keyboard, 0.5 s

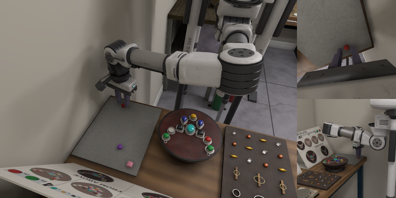R -97 555 541, 0 100 0, -85 0 52, 27. Camera 590, 1 71 71, 100 -1 0

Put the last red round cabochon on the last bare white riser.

> a1 f13 x14
